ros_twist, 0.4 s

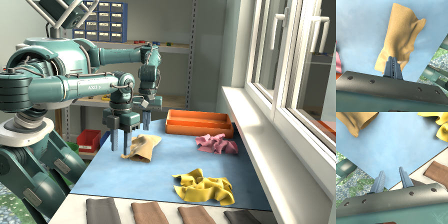R 348 -301 845, 1 1 -100, 87 -50 0, 39. L 390 -26 829, 1 0 -100, -100 -5 -1, 0. Base. Camera 541 -1229 1242, -6 96 -28, 100 7 6

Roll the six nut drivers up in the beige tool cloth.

right_twist: {linear: {x: 0.000, y: 0.000, z: 0.000}, angular: {x: 0.00, y: 0.00, z: 0.00}}
right_gripper: {position: 0.039}
left_twist: {linear: {x: -0.004, y: -0.005, z: -0.017}, angular: {x: 0.00, y: 0.00, z: -0.04}}
left_gripper: {position: 0.043}
cmd_vel: {linear: {x: 0.000, y: 0.000}, angular: {z: 0.000}}
